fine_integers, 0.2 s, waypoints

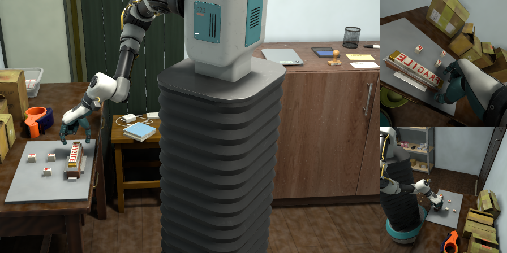R 169 -461 823, -1 1 -100, 64 -77 -1, 41, tips 15 8 124, 15 85 125, 6 43 74, -10 40 66, -21 39 59. Base. Camera 1288 748 1712, -74 -49 -46, -56 83 1
16897,-46071,82345,-29413,-10667,56,4137,1521,773,12426,1535,8500,12545,640,4321,7423,-1003,3980,6597,-2136,3939,5924,0,0,0

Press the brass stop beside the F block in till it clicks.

17285,-45818,84719,-29515,-10702,478,4192,1515,750,12416,1537,8591,12534,641,4323,7383,-1006,3974,6529,-2132,3861,5995,-2,20,1
